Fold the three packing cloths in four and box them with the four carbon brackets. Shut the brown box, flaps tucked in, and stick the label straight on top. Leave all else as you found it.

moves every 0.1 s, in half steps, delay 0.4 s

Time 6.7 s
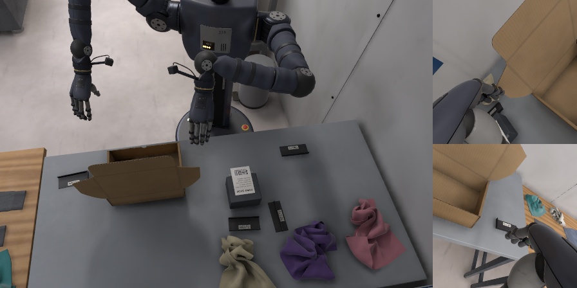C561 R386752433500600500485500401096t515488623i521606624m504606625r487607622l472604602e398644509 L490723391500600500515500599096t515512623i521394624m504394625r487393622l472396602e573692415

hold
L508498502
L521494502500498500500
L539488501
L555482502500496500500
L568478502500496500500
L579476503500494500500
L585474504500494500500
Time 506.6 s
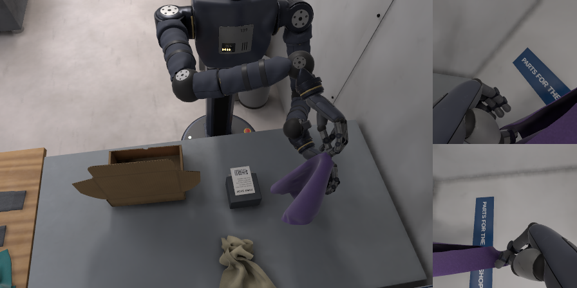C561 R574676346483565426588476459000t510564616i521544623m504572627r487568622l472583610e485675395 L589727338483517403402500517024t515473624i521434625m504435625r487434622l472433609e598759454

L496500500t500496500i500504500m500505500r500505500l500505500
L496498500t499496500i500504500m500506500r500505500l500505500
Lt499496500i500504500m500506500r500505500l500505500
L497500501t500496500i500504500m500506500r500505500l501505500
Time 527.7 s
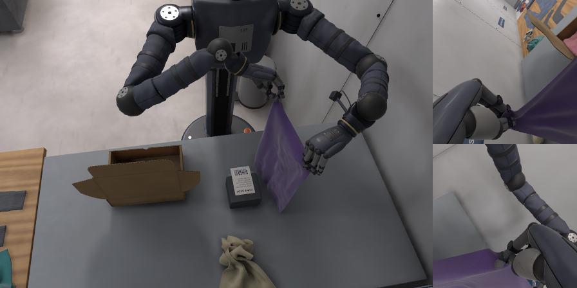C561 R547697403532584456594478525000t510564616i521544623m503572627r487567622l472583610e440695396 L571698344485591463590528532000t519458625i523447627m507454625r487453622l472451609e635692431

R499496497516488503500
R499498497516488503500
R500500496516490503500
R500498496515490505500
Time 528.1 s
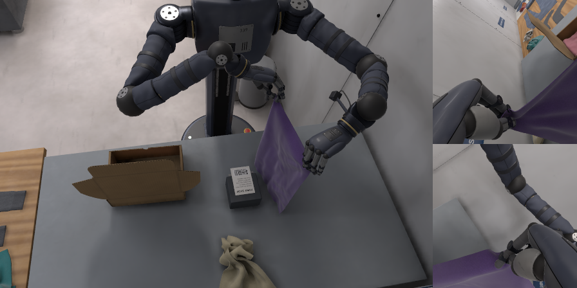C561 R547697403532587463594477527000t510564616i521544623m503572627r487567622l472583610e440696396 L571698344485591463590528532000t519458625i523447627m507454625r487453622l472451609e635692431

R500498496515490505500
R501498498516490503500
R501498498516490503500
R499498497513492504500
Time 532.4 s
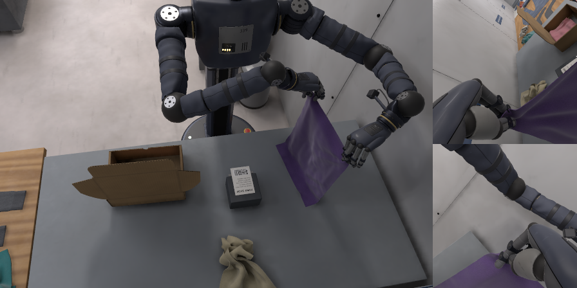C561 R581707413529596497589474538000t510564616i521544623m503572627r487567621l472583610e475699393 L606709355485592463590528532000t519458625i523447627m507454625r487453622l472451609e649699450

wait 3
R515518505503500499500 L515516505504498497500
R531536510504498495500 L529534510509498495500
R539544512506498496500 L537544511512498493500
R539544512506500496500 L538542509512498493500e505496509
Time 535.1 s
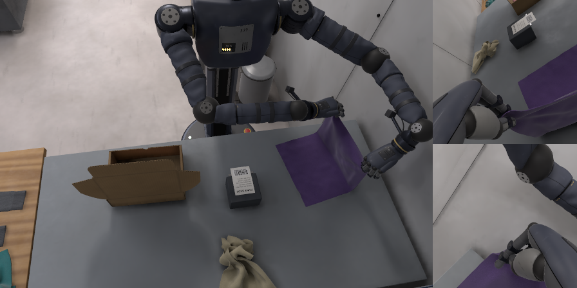C561 R617749425543589517583454532000t510565616i521544623m503572627r487567621l472583610e498719405 L641750367507600499591494542000t519457625i523447627m507454625r487453622l472451609e648703451

hold
R500500500
hold
hold
hold
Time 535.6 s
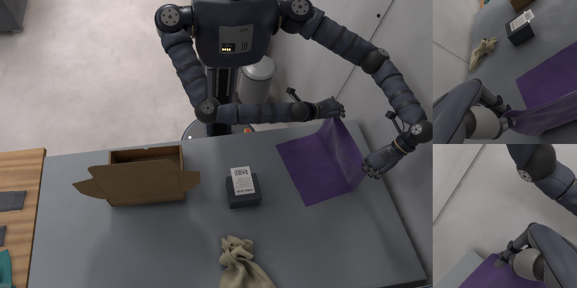C561 R618750426544588517582453532000t510565616i521544623m503572627r487567621l472583610e499720406 L642751367507600500590493542000t519457625i523447627m507454625r487453622l472451609e648703451

R492504498499500502500 L492504498
R483510494 L482510496499500502500
R469516490498500504500 L471516490
R461522488497500505500e468496484 L464520487498500504500
R452526483497500505500 L456526485498500504500
R446530483497500505500 L450530484498500504500
R445534484498500508500 L448532483497500505500
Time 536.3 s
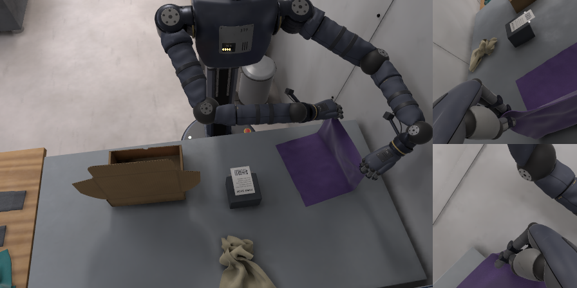C561 R617751425543589517583454532000t510565616i521544623m503572627r487567621l472583610e498720406 L641752367507600500590494542000t519457625i523447627m507454625r487453622l472451609e648704451

R445534484498500508500 L450534484497500505500
R448536483498500508500 L452536485498502504500e487514489
R450538484496498507500 L452538485498502504500
R452542485496498507500 L453540486
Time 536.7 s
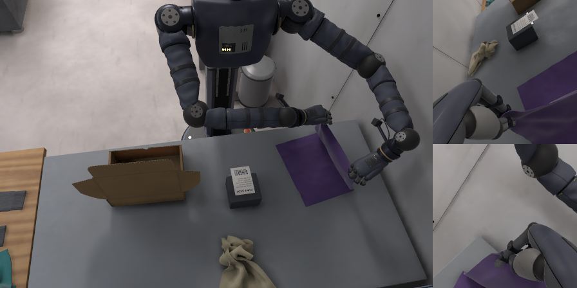C561 R606757421539591515585458532000t510565616i521544623m503572627r487567621l472583610e489721403 L630758363504600499590497542000t519457625i523447627m507454625r487453622l472451609e646707449

R452544483498500508500 L455542487499500502500
R454546484499500506500e464510500 L456542485496500503500
R453546486497500505500 L458544486
R455544487496500507500 L459544489499500502500
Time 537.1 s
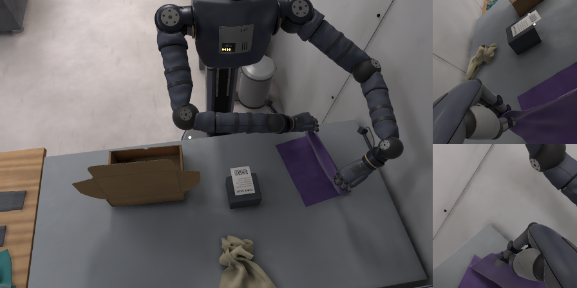C561 R594765418534593513587463534000t510565616i521544623m503572627r487567621l472583610e480723402 L620766360501600497591500542000t519457625i523447627m507454625r487453622l472451609e643711446

R455546487496500507500 L457546488499500502500
R458548486499500506500 L460546487
R460550487499500506500 L461548488499500502500
R468548489497500505500 L469546490
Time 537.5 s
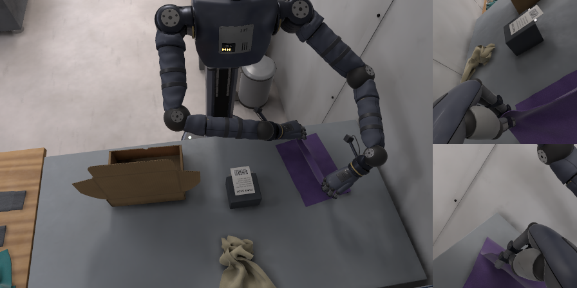C561 R584775415530595512588468534000t510564616i521544623m503572627r487567621l472583610e472726402 L611775357499600496591502542000t519458625i523447627m507454625r487453622l472451609e639716444

R477546493 L477544493
R487534496499500502500 L484534497
R490524497 L490524497
L494510499
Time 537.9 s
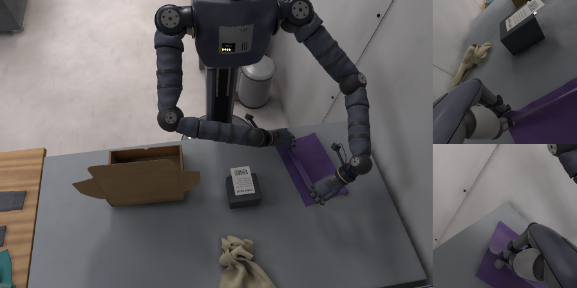C561 R575786412526596510590472534000t510564616i521544623m503572627r487567621l472583610e466729403 L602786354498600496591503542000t519457625i523447627m507454625r487453622l472451609e633722440

R497504501 L498504499
R500500500 L500500500
hold
Rm501507498r500509500l502500500
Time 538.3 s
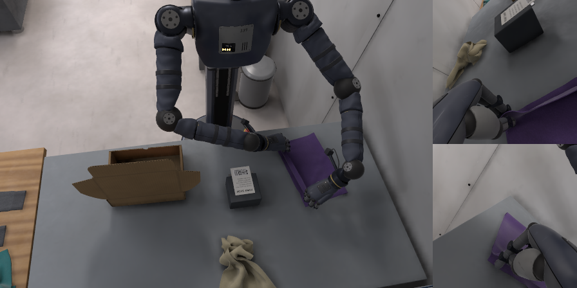C561 R572792411524597510590474534000t510564616i521544623m503572627r487567621l472583610e464733406 L599792353498600496591504542000t519457625i523447627m507454625r487453622l472451609e629725438

Rr501513502l502501500
Rm501508499r501513501
Rm500510500r500512500l501501500
Rm500511500r500510499l500502500
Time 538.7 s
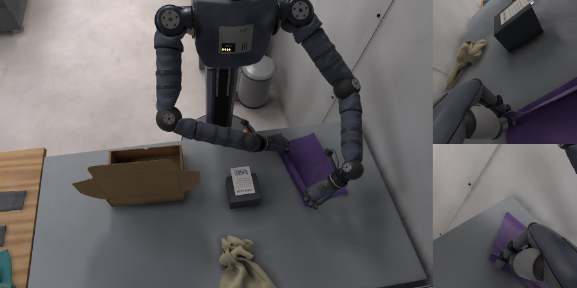C561 R572793411524597510590474534000t510565616i521544623m503572627r487567621l472583610e464733406 L599792353498600496591504542000t519457625i523447627m507454625r487453622l472451609e629726438

Rr500510499
Rm500505499l500502500
Rl499503500
Rl499503499
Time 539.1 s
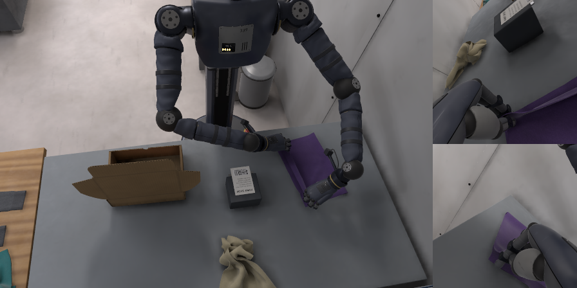C561 R572793411524597510590474534000t510566615i521544623m504584626r488583622l474585610e464733406 L599792353498600496591504542000t519457625i523447627m507454625r487453622l472451609e629726438

Rr500501500l499505499
hold
Rl500501500
Rl500501500
Lt501466482i496521490m498508495
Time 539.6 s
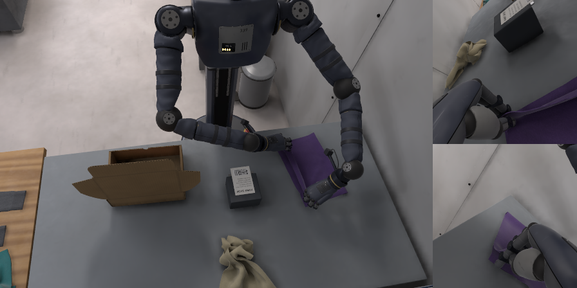C561 R572793411524597510590474534000t510566615i521544623m504591625r487591622l473589609e464733406 L599792353498600496591504542000t519457625i523447627m507454625r487453622l472451609e629726438

R498500499 Lt499480490i498507497m497499498r499492501l498492502
R496500498 Lt497508499i499488501m498481501r498476503l498478502
R494498499 L500498500t496527500i499478499m499467501r500470501l500471500
R492498498e494492495 Lt497533500i498479499m500469501r500479499
R488496497499500502500 L498496499t498525500i499484498m500483500r502492498
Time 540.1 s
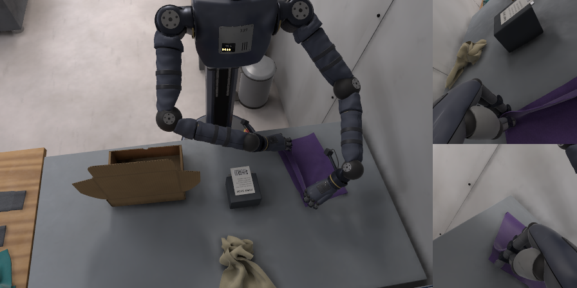C561 R572793411524597510590474534000t510566615i521544623m504591625r487591622l472592608e464733406 L599792353498600496591504542000t519457625i523446627m506455625r487453622l472451609e629726438

R488492497498500504500 L497494501t499510500i499492499m500493500r501494498l501493499
R488486497498500504500 L496490500t500502500m500498500e507490499
R490482497498500504500 L496484498
R492476498497500505500 L495476497
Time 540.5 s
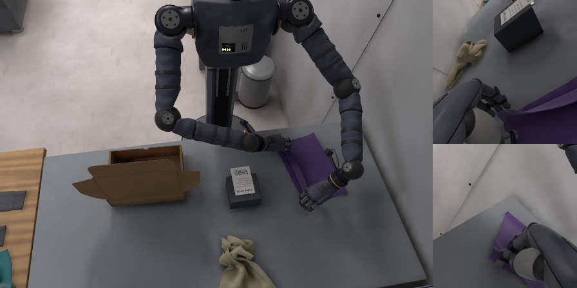C561 R571792410524597510590474534000t510566615i521544623m504591625r487591622l472592608e463732405 L599792353498600496591504542036t515477625i522428626m504426625r487425623l471424610e629725438

R493472496497500505500 L494472499
R494466499500498504500 L494466499
R496464500500500504500 L496460498
R500466500498500504500 L498464499
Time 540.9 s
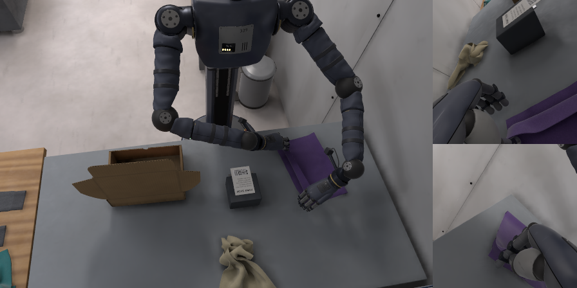C561 R569789410521597508591477535000t510566615i521544623m504591625r487591622l472592608e461729404 L598789353498600496591503542052t515487624i521420625m504420625r487420621l472417609e630724438

R500474500497500505500 L499474502
R502486501 L497486501
hold
R500500500
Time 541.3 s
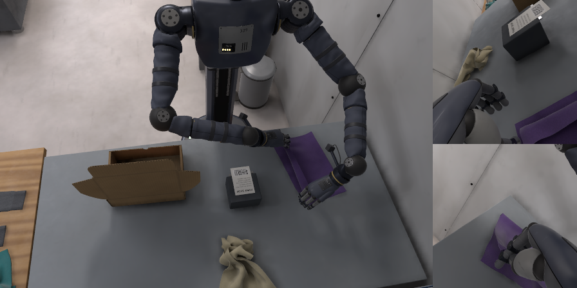C561 R567782409518598507592481535000t510566615i521544623m504591625r487591622l472592608e460724401 L597782352498600496591504542052t515487624i521420625m504420625r487419621l472417609e632721438

L500500500
hold
hold
hold
Rm500493500
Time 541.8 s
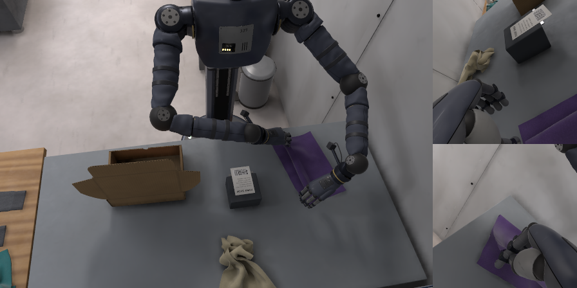C561 R568780409516598506592483535000t510566615i521544623m504591625r487591622l472592608e461721399 L597780353498600496591503542052t515487624i521420625m504420625r487419621l472417609e633720438

Rm499490501
hold
Rm499491501
Rm500491500
Rm500491500
Rm500490499
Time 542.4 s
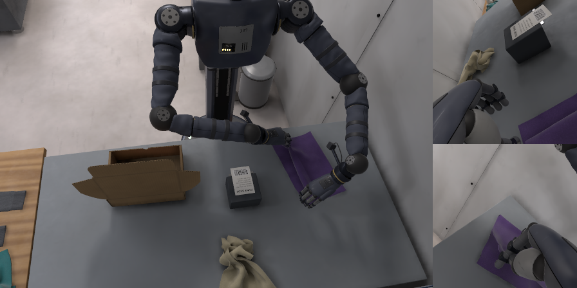C561 R568780409516598506592483535000t510566615i521544623m504584626r487591622l472592608e461721399 L597780353498600496591504542052t515487624i521420625m504420625r487419621l472417609e633720438

Rm500490499
hold
hold
hold
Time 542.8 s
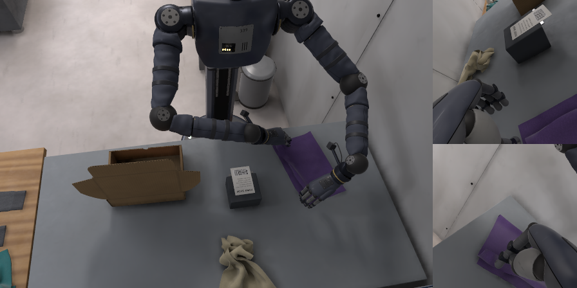C561 R568780409516598506592483535000t510566615i521544623m504573626r487591622l472592608e461721399 L597780353498600496591504542052t515487624i521420625m504420625r487419621l472417609e633720438

L507498504498500504500t500505500i500495500m500495500r500495500l501497500
Rm501495499 L515498510498498508500
L526500515496498513500
L532500520493500519500r500498500l500498500
L540500524493500523500
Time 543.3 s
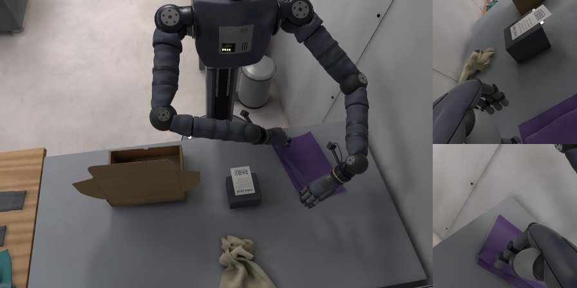C561 R568780409516598506592483535000t510565615i521544623m503570627r487591622l472592608e461721399 L597780353498600496591504542052t515487624i521420625m504420625r487419621l472417609e633720438

L540506526492500525500
L536520527491500522500
L528534525493500519500
L515540519496500513500
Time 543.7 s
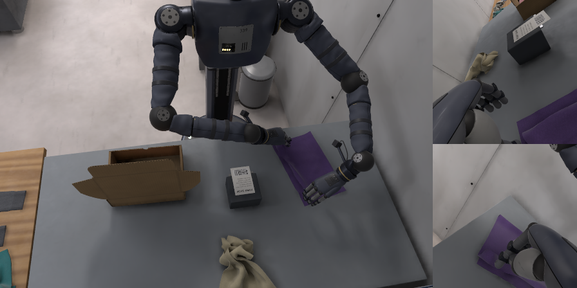C561 R568780409516598506592483535000t510565615i521544623m504570627r487591622l472592608e461721399 L602779355489599492590513542062t515491624i521415625m504415625r487414621l473413609e636722443

L506538510496500507500
L501530503498500504500e489508495
L500520500
L498510499
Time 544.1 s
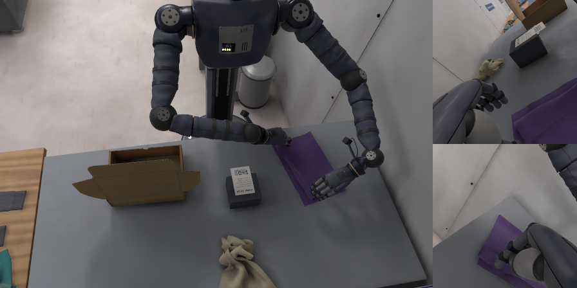C561 R568780409516598506592483535000t510565615i521544623m504570627r487591622l472592608e461721399 L609783360473595487586530541062t515492624i521415625m504415625r487414621l473412609e637727449

hold
hold
hold
L489500495
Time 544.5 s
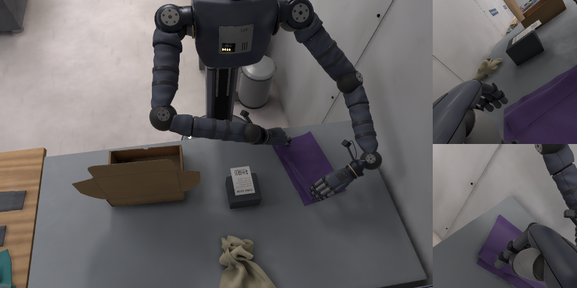C561 R568780409516598506592483535000t510565615i521544623m504570627r487591622l472592608e461721399 L610789362469594485585534540062t515492624i521415625m504415625r487414621l473412609e635729449

L481500489
L476498486
L476498486
L474500485
L476500486
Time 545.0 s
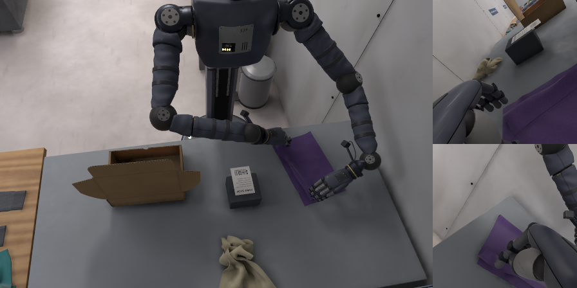C561 R568780409516598506592483535000t510565615i521544623m504570627r487591622l472592608e461721399 L609790361469594485585534540062t515492624i521415625m504415625r487414621l473412609e635730448

L478500487
L477500489
L486500493
hold
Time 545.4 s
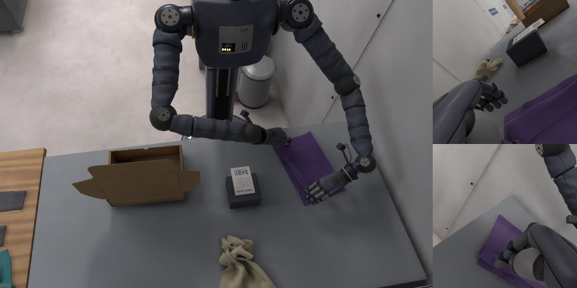C561 R568780409516598506592483535000t510565615i521544623m504570627r487591622l472592608e461721399 L603790358469594485585534540062t515492624i521415625m504415625r487414621l473412609e632730446

hold
hold
L495502497
L487504494
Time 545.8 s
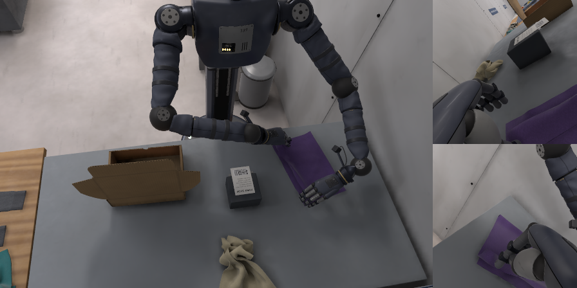C561 R568780409516598506592483535000t510565615i521544623m504570627r487591622l472592608e461721399 L599790356469594485585534540062t515492624i521415625m504415625r487414621l473412609e630731444

L484504492
L484502492
L484500492
L484498492
L484500492
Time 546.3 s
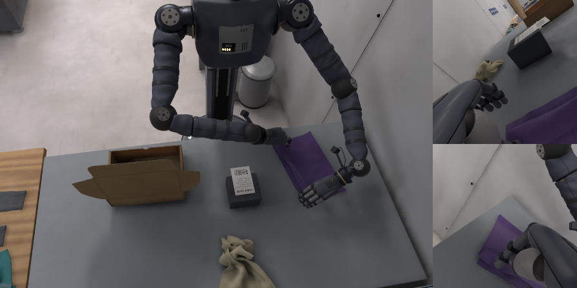C561 R568780409516598506592483535000t510565615i521544623m504570627r487591622l472592608e461721399 L598790355469594485585534540062t515492624i521415625m504415625r487414621l473412609e629731443

L484500492
L485500490
L485498490
hold
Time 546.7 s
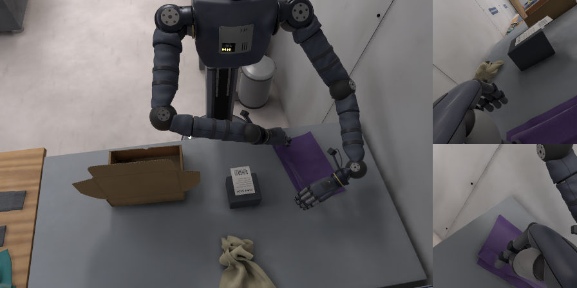C561 R568780409516598506592483535000t510565615i521544623m504570627r487591622l472592608e461721399 L594790353469594485585534540062t515492624i521415625m504415625r487414621l473412609e628732442

hold
hold
Rt507499500i500501499m500490499r500483502l499482503 L508500506
R500498500500502500500t502467508i501519503m500497499r500481500l500479502 L514498511500502500500
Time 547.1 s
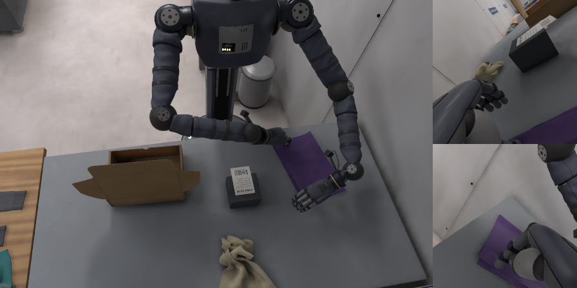C561 R568780409516598506592483535000t510565615i521544623m504570627r487591622l472592608e461721399 L591790351469594485585534540062t515492624i521415625m504415625r487414621l473412609e626732440

R502496501500510500500t500455507i502533504m500507498r500488499l500491500 L514492511
R504496497499518502500t499449507i502540505m500516499r500506498l501507498 L512486508e516490508
R503496495498528504500t503464502i500523501m500514499r500512500l500513499 L510480507e520488510
R504494491498534504500i499513499m500511500r500509500l501507499e499482493 L510476507e519488511
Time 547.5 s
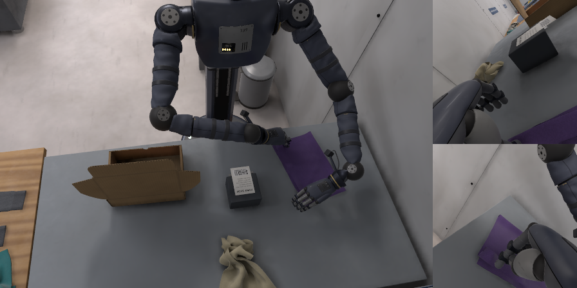C561 R568780409516598506592483535000t510563616i521544622m504568627r487583623l472582611e461721399 L592790352469594485585534540062t515492624i521415625m504415625r487414621l473412609e626732440

R507496490500536504500t504493500l500504499 L512478512499500502500
R511496487501536503500i500503499m500503500 L514480516
R508500488501536503500t501500501i500500499 L517486520498500504500
R507500486501538503500 L517490520497500505500
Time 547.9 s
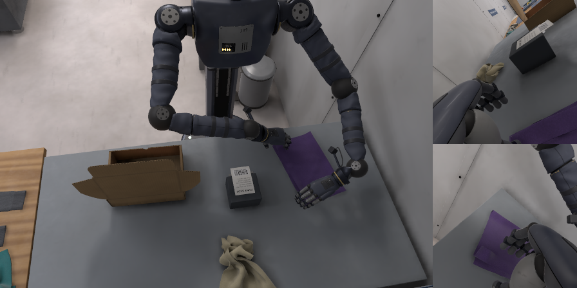C561 R568779408515599503597484520055t512511624i522582627m504581626r487584622l472585610e460719398 L595787354469594486585534540062t515492624i521415625m504415625r487414621l473412609e629730442

R508500484501538503500 L518494522497500505500
R509502482501536503500 L519492525499500506500
R510502480499536502500 L522492528
R510502480500538500500 L524492529498500504500
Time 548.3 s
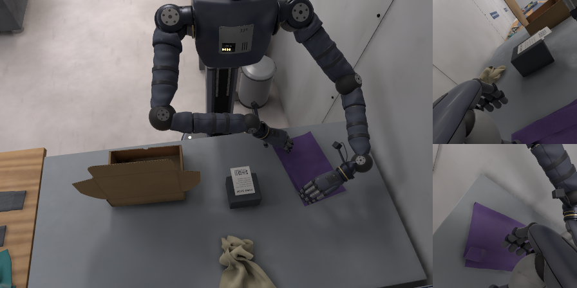C561 R570779405513599500599487494063t515507624i521585626m504585626r487586622l472588609e461721399 L598783357467593484585536539062t515492624i521415625m504415625r487414621l473412609e633729446

R510502480502538501500 L522492528497500505500
R511504478501536503500 L522492528497500505500
R511506477501536503500e531516510 L520496528497500505500
R513508478501536503500 L519498529
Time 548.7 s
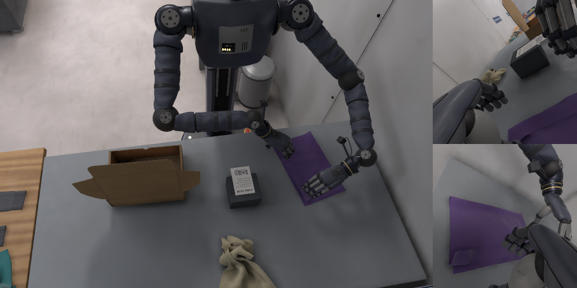C561 R572779401512599497594488467063t515508625i521585625m504585626r487586622l472588609e462728403 L602782363464592483583539539062t515492624i521415625m504415625r487414621l473412609e637729452

R514510476503536504500 L514502536
R517514475503536504500 L512506539499500502500
R518518473504536506500 L511510541e517492533
R519518469504536506500 L509510540
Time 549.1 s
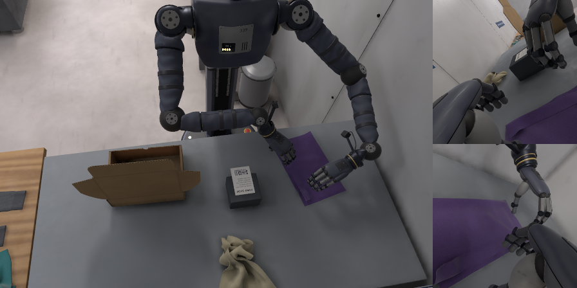C561 R574780397510599496583490446063t515508625i521585625m504585626r487586622l472588609e467733406 L606780368461590481582543538062t515492624i521415625m504415625r487414621l473412609e641729458

R520520468504536506500e553494506 L509510540
R519522469503534504500e554484500 L509512540
R519516471503532504500e549484504 L509510536
R514512476503528504500e544492510 L507508530
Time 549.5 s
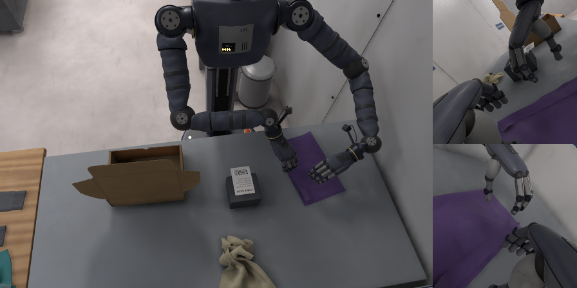C561 R577783391506600497566494425063t515508625i521585625m504585626r487586622l472588609e476737409 L609782376460590481581544538062t515492624i521415625m504415625r487414621l473412609e645728466

R511510483501522503500 L504506524
R506508487499514502500 L503504517
R504504493500508500500
R501502498 L501500503
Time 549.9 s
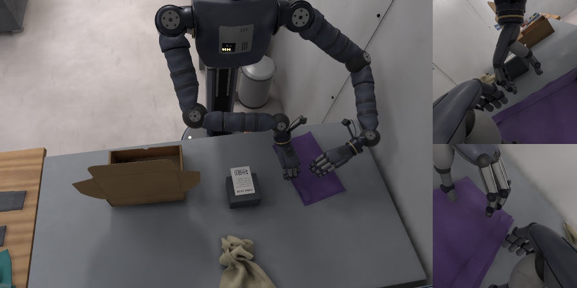C561 R581787384501600500543499410063t515508625i521585625m504585626r487586622l472588609e487734410 L611784384460590481581544538062t515492624i521415625m504415625r487414621l473412609e648727473

R500500500500500500500
hold
R500500500 L500502500
R497510501500504500500 L500510500
